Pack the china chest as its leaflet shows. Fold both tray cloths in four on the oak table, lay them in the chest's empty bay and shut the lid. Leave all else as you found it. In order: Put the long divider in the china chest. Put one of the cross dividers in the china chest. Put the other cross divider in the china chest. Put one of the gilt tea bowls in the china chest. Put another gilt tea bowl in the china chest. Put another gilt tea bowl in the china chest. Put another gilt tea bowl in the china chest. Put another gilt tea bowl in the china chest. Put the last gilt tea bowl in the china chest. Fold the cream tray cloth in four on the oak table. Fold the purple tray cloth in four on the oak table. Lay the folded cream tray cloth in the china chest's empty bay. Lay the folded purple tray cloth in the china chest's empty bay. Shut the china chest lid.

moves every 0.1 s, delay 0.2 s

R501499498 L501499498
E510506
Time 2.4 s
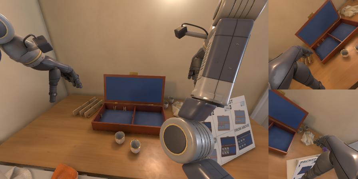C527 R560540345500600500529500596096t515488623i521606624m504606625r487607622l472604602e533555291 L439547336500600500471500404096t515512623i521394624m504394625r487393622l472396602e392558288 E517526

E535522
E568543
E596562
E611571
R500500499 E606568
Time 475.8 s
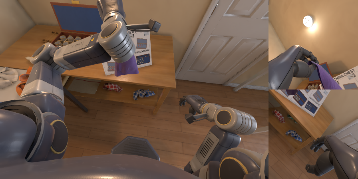C559 R567628295500600500489500599046t514516624i524577625m507577625r490540566l479539560e552631221 L487550359491564576519576438000t516448620i526443626m504454621r490457556l478459551e428569320 E509559

L499500500500499500500 B503519503
B503526504
L493499498 B504533505
B504539506
B505544507
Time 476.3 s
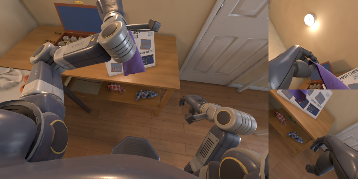C560 R566628295500600500489500599046t514516624i524577625m507577625r490540566l479539560e552631219 L486550359490564576519576438000t516448620i526442626m504454621r490457556l478459551e428569319 E509559

B506549508
B507554509
B507558510
B507561510
B507564510
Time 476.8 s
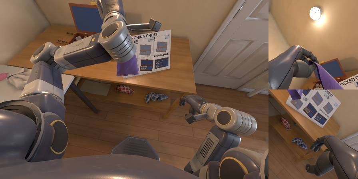C560 R566629295500600500489500599046t514516624i524577625m507577625r490540566l479539560e553631219 L486550359490564576519576438000t516448620i526442626m504454621r490457556l478459551e430569319 E509559

B507566510
B508567511
B508568511
B508567511
B508566510
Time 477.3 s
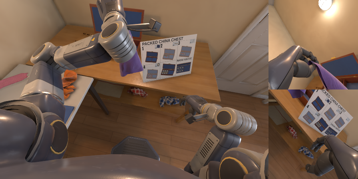C560 R567628295500600500489500599046t514516624i524577625m507577625r490540566l479539560e555631218 L486550359491564576519576438000t516448620i526442626m504454621r490457556l478459551e431569319 E509559

B508564510
B507562510
B506558510
B506554509
B506550508
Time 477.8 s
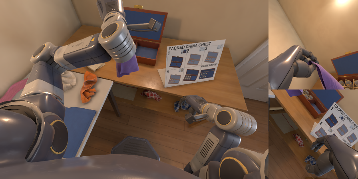C560 R567628294500600500489500599046t514516624i524577625m507577625r490540566l479539560e555631218 L486550359491564576519576438000t516448620i526442626m504454621r490457556l478459551e431569319 E509559

B506545507
B505539506
B504533505
B503526504
B502519503
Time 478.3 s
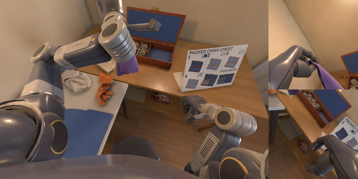C560 R567628294500600500489500599046t514516624i524577625m507577625r490540566l479539560e554631219 L487550359491564576519576438000t516448620i526442626m504454621r490457556l478459551e430569319 E509559

B501512502
B501506501
hold
hold
hold
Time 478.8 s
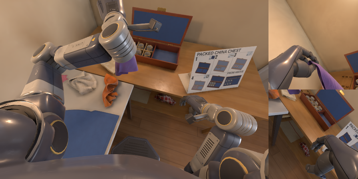C560 R567628295500600500489500599046t514516624i524577625m507577625r490540566l479539560e552631220 L487550359491564576519576438000t516448620i526442626m504454621r490457556l478459551e428569320 E509559

hold
hold
hold
hold
hold
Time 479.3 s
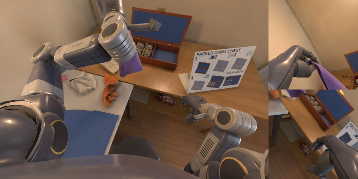C560 R567628295500600500489500599046t514516624i524577625m507577625r490540566l479539560e551631220 L486550359491564576519576438000t516448620i526442626m504454621r490457556l478459551e427569320 E509559

hold
hold
hold
hold
hold
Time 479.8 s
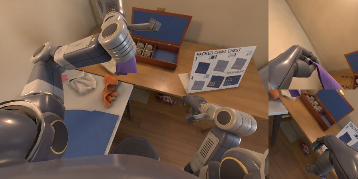C560 R567628295500600500489500599046t514516624i524577625m507577625r490540566l479539560e551631220 L486550359491564576519576438000t516448620i526442626m504454621r490457556l478459551e427569320 E509559

hold
hold
hold
hold
hold
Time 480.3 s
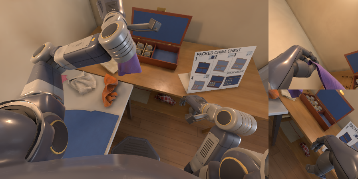C560 R567628295500600500489500599046t514516624i524577625m507577625r490540566l479539560e551631220 L486550359491564576519576438000t516448620i526442626m504454621r490457556l478459551e427569320 E509559

hold
hold
hold
hold
hold
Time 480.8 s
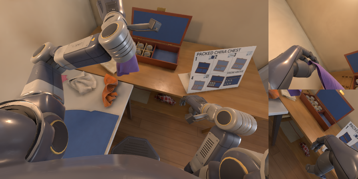C560 R567628295500600500489500599046t514516624i524577625m507577625r490540566l479539560e551631220 L486550359491564576519576438000t516448620i526442626m504454621r490457556l478459551e427569320 E509559

hold
hold
hold
hold
hold
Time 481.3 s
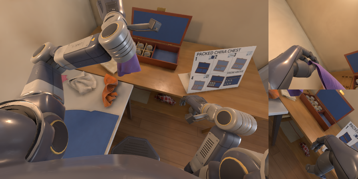C560 R567628295500600500489500599046t514516624i524577625m507577625r490540566l479539560e551631220 L486550359491564576519576438000t516448620i526442626m504454621r490457556l478459551e427569320 E509559

hold
hold
hold
hold
hold
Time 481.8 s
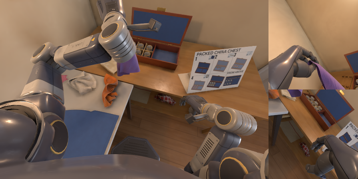C560 R567628295500600500489500599046t514516624i524577625m507577625r490540566l479539560e551631220 L486550359491564576519576438000t516448620i526442626m504454621r490457556l478459551e427569320 E509559

hold
hold
hold
hold
hold
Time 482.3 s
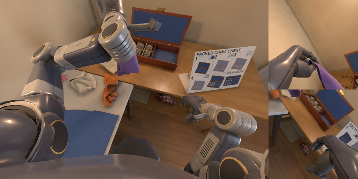C560 R567628295500600500489500599046t514516624i524577625m507577625r490540566l479539560e551631220 L486550359491564576519576438000t516448620i526442626m504454621r490457556l478459551e427569320 E509559

hold
hold
hold
hold
hold
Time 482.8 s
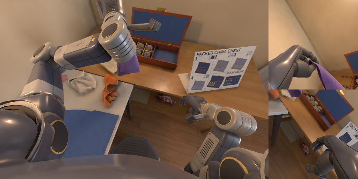C560 R567628295500600500489500599046t514516624i524577625m507577625r490540566l479539560e551631220 L486550359491564576519576438000t516448620i526442626m504454621r490457556l478459551e427569320 E509559

hold
hold
hold
hold
hold
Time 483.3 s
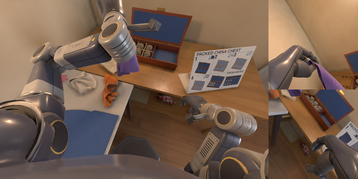C560 R567628295500600500489500599046t514516624i524577625m507577625r490540566l479539560e551631220 L486550359491564576519576438000t516448620i526442626m504454621r490457556l478459551e427569320 E509559

hold
hold
hold
hold
hold
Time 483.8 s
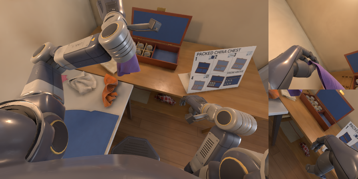C560 R567628295500600500489500599046t514516624i524577625m507577625r490540566l479539560e551631220 L486550359491564576519576438000t516448620i526442626m504454621r490457556l478459551e427569320 E509559

R500500501500501501500 L500500500500499499500
R500499504500501502500 L501500501499498497500
R501499508500502504500 L503501502498496495500
R501499512501503506500 L505500503498495494500e520513504
R501499513501504507500 L506498503498495493500e544549499
R502499512501504506500 L502503503497494493500e549556493
R502499513501503506500 L501506504496492494500e537534493
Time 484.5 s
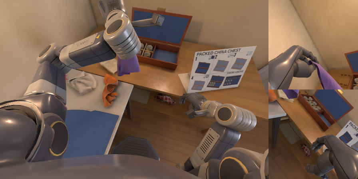C560 R567628298494600500492499600046t514516624i524577625m507577625r490540566l479539560e552632224 L488550360491566574528573438000t516448620i526442626m504454621r490457556l478459551e432571321 E509559

R501498515501504508500 L502503505497492492500e534521493
R500498517501505509500 L503503505497492491500e536519492
R500498518501505509500 L504504506497491491500e536515491
R501499518500505508500 L504503506496491491500e532510492
R501499518501505508500 L504502505496492491500e531506492
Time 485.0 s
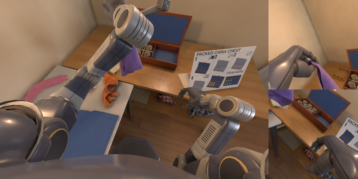C560 R567627307480598503501497600046t514516624i524577625m507577625r490540566l479539560e554633232 L489553363492573568546563438000t516447620i526442626m504454621r490457556l478459551e455591317 E509559

R501498518501505509500 L504503505497492490500e529504491
R501498517501505509500 L504503505497491490500e527502491
R501499517501505509500 L503503506496491491500e526499492
R501499518501505508500 L503503506496492491500e524497493
R500498518501505508500 L504503506497492491500e523496493
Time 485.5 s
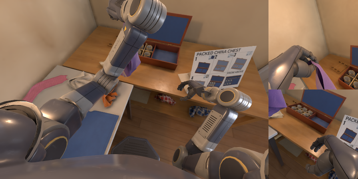C560 R567627318464593506511498599046t514516624i524577625m507577625r490540566l479539560e557632239 L492555367496579561566548443000t517447620i526442626m504454621r490457556l478459551e472594312 E509559

R500498518501505509500 L503503505497492490500e522495493
R500499517501505509500t501499500i500501500 L503503505496492490500e520493494
R499499516502505509500 L503503505497492491500e518492494
R497498515503505509500m500501500 L503503504498492491500e516493494
R494498513503505510500t500499500 L503503504499492490500e517494493
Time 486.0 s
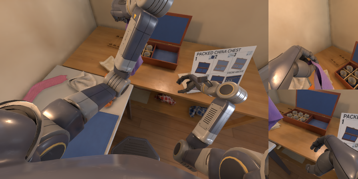C560 R567626329449585511520499598046t515516624i524577625m507577625r490540566l479539560e558632245 L494557370502584554582530451000t517447620i526442626m504454621r490457556l478459551e485591309 E509559

R492498512504505510500t500499500i500501500m500502500 L504503504500492490500e517495492
R491498511505506510500 L504504504501493490500e517494491
R490498510505506511500t500498500i500502500 L504504503501493489500e516495490
R489498509505505511500t500499500 L504504503501493489500e516494490
R489498509505505511500t500498500m500501500 L503503503501493490500e515494490
